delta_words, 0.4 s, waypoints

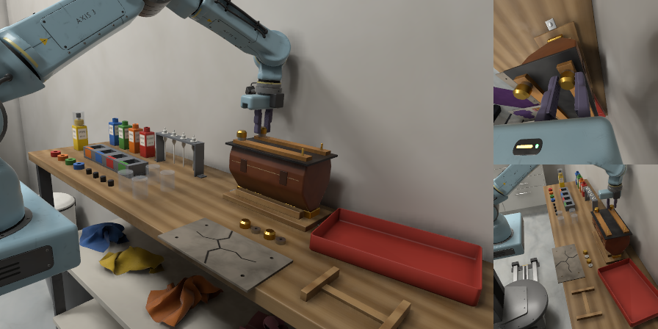R 59 164 913, -1 100 1, 74 0 67, 24. Base. Camera 350, 1 28 96, 100 -5 0

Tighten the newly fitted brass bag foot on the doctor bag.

R left 2 away 4 ccw 24 open 15 B500500500
